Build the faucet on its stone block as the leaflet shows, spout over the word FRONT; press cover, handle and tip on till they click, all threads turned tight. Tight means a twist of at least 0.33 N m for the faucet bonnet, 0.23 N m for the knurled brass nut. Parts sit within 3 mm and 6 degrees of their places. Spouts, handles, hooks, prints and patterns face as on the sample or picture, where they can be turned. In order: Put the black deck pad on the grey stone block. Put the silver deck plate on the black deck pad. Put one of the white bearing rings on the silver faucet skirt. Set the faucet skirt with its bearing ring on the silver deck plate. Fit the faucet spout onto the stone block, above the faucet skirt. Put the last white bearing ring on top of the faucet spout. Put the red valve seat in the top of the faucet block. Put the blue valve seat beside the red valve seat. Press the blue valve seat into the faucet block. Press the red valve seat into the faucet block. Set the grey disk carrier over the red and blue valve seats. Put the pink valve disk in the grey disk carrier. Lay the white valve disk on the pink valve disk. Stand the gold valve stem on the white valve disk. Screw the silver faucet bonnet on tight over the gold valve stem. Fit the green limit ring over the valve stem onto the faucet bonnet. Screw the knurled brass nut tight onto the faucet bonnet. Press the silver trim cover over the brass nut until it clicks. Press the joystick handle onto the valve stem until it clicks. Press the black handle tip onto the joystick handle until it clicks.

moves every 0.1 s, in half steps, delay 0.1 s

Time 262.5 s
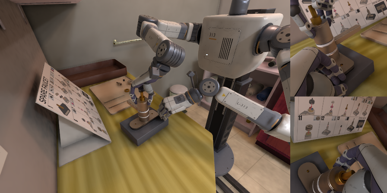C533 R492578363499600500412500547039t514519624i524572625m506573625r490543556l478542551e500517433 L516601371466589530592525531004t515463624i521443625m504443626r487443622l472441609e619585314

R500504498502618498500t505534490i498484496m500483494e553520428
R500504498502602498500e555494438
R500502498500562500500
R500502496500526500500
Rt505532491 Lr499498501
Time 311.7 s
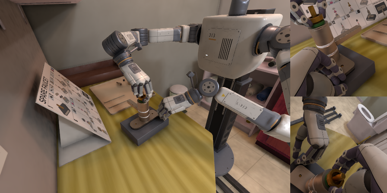C533 R493572363499600500559501420026t513526624i524568625m506566624r490540561l479540556e489528460 L515601371465589529592526530004t515463624i521443625m504443626r487443621l472441609e618586314

R502500498498602498500r500500497l500501498
R502500498498598498500e506428538
R502500498498590500500m499485494r499501498l500500498
R502500496498586500500t507531488i497483495m499486494l500501498 Lr500498501
R502500496500588500500e513450485
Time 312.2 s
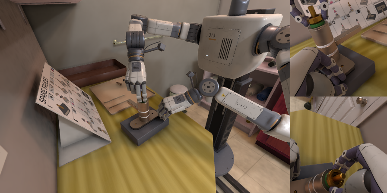C533 R493572363500600500493500400026t513526624i524567625m506566624r490540558l479541553e489516469 L515601371465589529592526530004t515463624i521443625m504443626r487443621l472441609e619586314

R502500496500592500500m500486495r500501499l500501498e507482476
R502500496500596502500 Lr500498502
R500500496500604502500
R500500496500610502500t508531489r500501499
R500500494500614500500t508530489i497484495m499487495e532478405 Lr499497502
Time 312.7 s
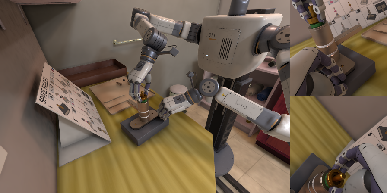C533 R493572364501600500424501434026t513526624i524567625m507566625r490541557l478542551e492509462 L515601371465589529592526531004t515463624i521443625m504443626r488443621l472441609e619586314

R500500494500616500500r500502499
R498500494500616502500i498484495
R498500494502618502500e548498398
R498500494502618500500e552502402
R498498494502618500500e544528410
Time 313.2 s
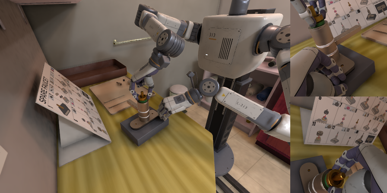C533 R493572364501600499403501522026t514526624i524568625m506566625r490543556l478542551e500506440 L516601371465589529592526531004t515463624i521443625m504443626r487442622l472441609e619586314

R496500494500616500500e531564423
R496500496500616500500t506529490m500488495e535554428
R496502498502616500500e553518430
R498500498502600500500e558490440 Lr500499501
R496498498502564502500
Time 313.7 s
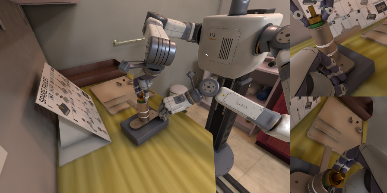C533 R493573363501600500461501592026t515526624i524567625m506565625r490543556l478542551e510514422 L516601371465589529592526531004t515463624i521443625m504443626r487442622l472441609e619586314

hold
R496500500t506530489
Lr499500501
Rt505526491i498486496m500490496
R496500500500494500500t502511498i499494499m500496499 Lr499501500
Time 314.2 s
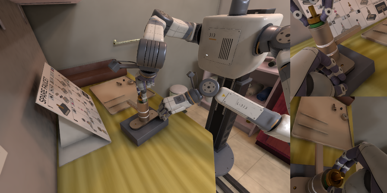C533 R493573363500600500478500598026t516526624i524568625m506565625r490543556l478542551e515513417 L515601371465589529592526531004t515463624i521443625m504443626r488441622l472441609e619586314

R496500500500484500500t499499500i500501500m500501500
R496500500500458500500t499497500i500503500m500503500e477496525 Lr500501500
R496502498500428498500t500496500i500505500m500505500e460506542
R498502498500402498500t500494500i500507500m500508500r500498504l500499503e446512558 Lr500502500
R498500498498388500500t500496500i500504500m500507500r500499503
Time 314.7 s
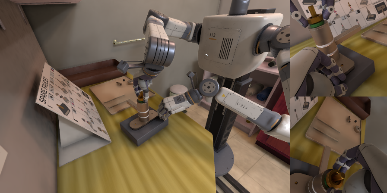C533 R493572363501600500448500585035t515521624i524572625m506570625r490543556l478542551e511513421 L515601371465589529592526530004t515463624i521443625m504443626r487441622l472441609e619586314

R498498498498382500500t500499500i500501500m500503500r500498507l501498506e453472578
R498498500500380500500r500499504l500499504
R500502500502380500500r500500504l500500503 Lr500502500
R500502500500380500500r500500502l500500502
R500500500500382500500r500500502 Lr500503500
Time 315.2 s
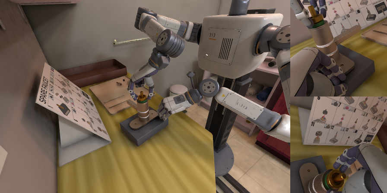C533 R493572363500600500400500496041t515519624i524574625m506574625r490541564l478540557e497509444 L515601371465589529592526530004t515463624i521443625m504443626r488442622l472441609e619586314

R500500500500380500500
R500502500500380500500r500499501l501500501e466522601
R498502498500382498500r500499501
R496502498500388498500r500499501
R496502498498398498500l500499501e486532553
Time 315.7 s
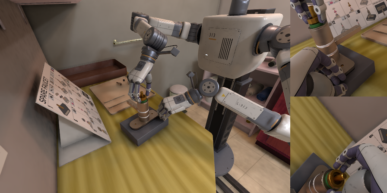C533 R493572363500600501440501420041t515519624i524574625m506574625r490540565l479540559e491513462 L515601371465589529592526530004t515463624i521443625m504443626r488442622l472441609e619586314

R496502498498406498500
R498502498498408498500
R498502498500408498500
R498502498500404500500 Lr500503500
R498502498500400500500
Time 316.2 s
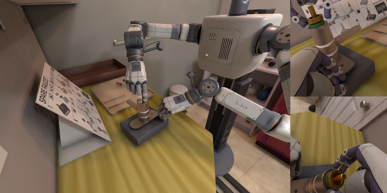C533 R493572363500600500513500401041t515519624i524574625m506574625r490540566l479539560e488522469 L515601371465589529592526530004t515463624i521443625m504443626r488443622l472441609e619586314

R498502498500394500500
R498502498500388500500
R498500498500382500500
R500500498500378500500
R500500498500378500500e556486364 Lr499502499e504502502
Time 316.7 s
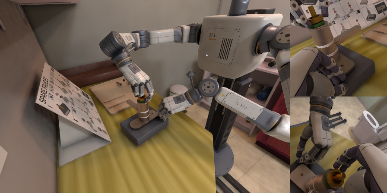C533 R492572363500600499590500457041t515519624i524574625m506574625r490540566l479539560e493533446 L515601371465589529592526530004t515463624i521443625m504443626r488443622l472441609e618586314

R500502498500378500500
R498500498502396502500e577464379
R500500498502436502500 Lr500501500
hold
hold
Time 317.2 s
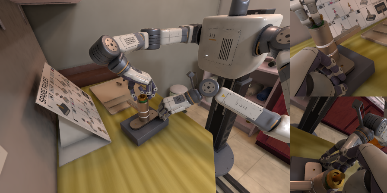C533 R493572363501600499597499522041t515519624i524574625m506574625r490540566l479539560e505529425 L515601371465589530592526530004t515463624i521443625m504443626r487442621l472441609e618586314

R496500502
hold
hold
R500502498t500504500i500496500m500497500
R502504496t500506500i500494500m500494500 Lr500501501
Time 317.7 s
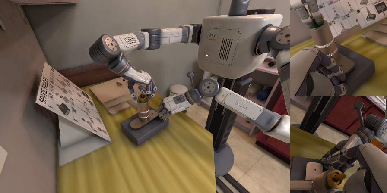C533 R492572363500600500597500523040t515519624i524574625m506574625r490540566l479539560e505528424 L515601371465589529592526530004t515463624i521443625m504443626r487443621l472441609e618586314

R502504496502498502500t501510498i499495499m500496499r500500499l500501499
R500502498502506502500t500504500i500496500m500497500r499500500l500501500
R498502498500542500500t500499500i500500501m500496500 Lr500501501
R498502498498586500500i500501500r500500501e432508599
R496502500498612500500m500496501
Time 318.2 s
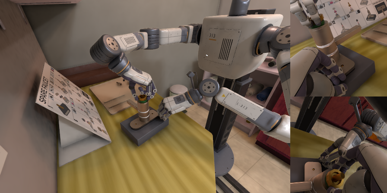C533 R493572362499600500600501507031t515523624i524570626m506568625r490540566l478540560e503529426 L516601371465589530592526530004t515463624i521443625m504443626r488443622l472441609e618586314

R498500502498622500500t501514497i499491498m500496498r500501499l501500499e434500641
R498502500498622498500t503527492i498484496m499489495r500500497l500500497 Le502506500
R498500500498622498500t504537486i498480494m499484492l501500497
R498500498498616500500m499485494r500500497 Lr500500501
R500500498498610500500t505535486i497481494m500485494r500500497l501501498e491448578 Lr500499500
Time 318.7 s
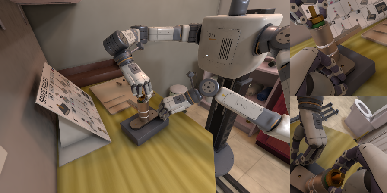C533 R492573363499600501562501422026t514526624i524568625m506566624r490540563l479540557e490527456 L515601371465589529592526530004t515463624i521443625m504443626r488444622l472441609e619586314

R502500498498600500500r500500497l500500498
R500500498498594498500r500500497l500500498
R500500496498588500500r500500497l500500498e516418509
R500500496498586500500t506534487m499486495l500501498 Lr499499501
R502500496500586500500e519442477
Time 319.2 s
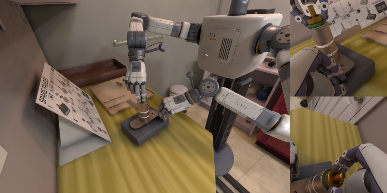C533 R492573363500600501488501401026t514526624i524568625m506566624r490540559l479540554e490513468 L515601371465589529592526531004t515463624i521443625m504443626r488443621l472441609e619586314

R500500496500588500500t505532488i498483495m499487495r500501498l500501498e511480470
R500500494500598500500t506531489 Lr499500502
R498500494500608502500t506530489m500488495r500501499
R498500494500618502500r500502499
R498500494500622502500e538482396 Lr500499501
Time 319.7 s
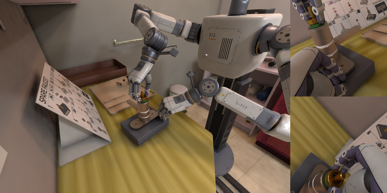C533 R493573363501600500422501438026t514526624i524568625m505566625r490541557l478541552e494504460 L515601371465589529592526531004t515463624i521443625m504443626r487443622l472441609e619586314

R496500494502624502500 Lr500499501
R496500494502624502500e547502390
R496500494502622502500
R496500494502622502500t506530490i498485496m500489496r499501499
R496500494502622500500e531568419
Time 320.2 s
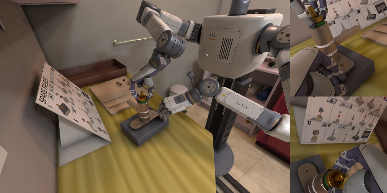C533 R493573363500600500408500540027t513525624i524567625m505566625r490543556l478541551e505505433 L516601371465589529592526531004t515463624i521443625m504443626r487442622l472441609e619586314

R496500496502622500500t506529490
R496502500502622500500t506527491m500489495e543546428 Lr500501500
R496502500502614500500e561502431
R496500500502578500500
R496500500500538500500 Lr500502499
